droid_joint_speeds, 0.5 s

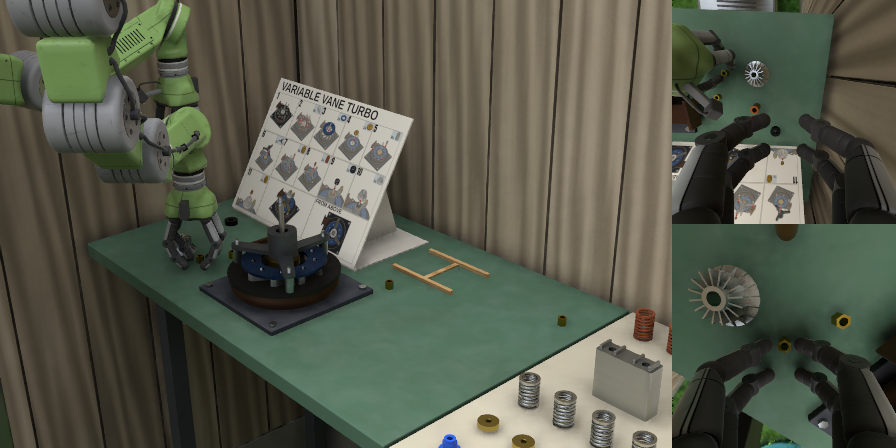R joints -46 11 32 41 149 101 -118, 408 147 16, 0 0 -100, 68 -73 0, 22, tips 19 -19 146, 18 19 146, -18 19 146, -18 -19 146. L joints 14 -20 81 46 130 134 27, 479 297 186, 0 0 -100, -2 100 0, 29, tips 19 23 147, 18 -22 147, -18 -23 146, -18 23 147. Torso joints 833. Base. Camera -370 -1286 773, 56 72 -40, 78 -62 -3

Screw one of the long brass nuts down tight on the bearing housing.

[0.00, 0.00, 0.00, 0.00, 0.00, 0.00, 0.00, 0.94, 0.000, 0.011, 0.003, 0.000, -0.006, 0.003, 0.000, -0.006, 0.003, 0.000, 0.006, 0.003, 0.00, 0.00, 0.00, 0.00, 0.00, 0.00, 0.00, 0.77, 0.000, 0.000, 0.000, 0.000, 0.000, 0.000, 0.000, 0.000, 0.000, 0.000, 0.000, 0.000, 0.000, 0.000, 0.000, 0.000]
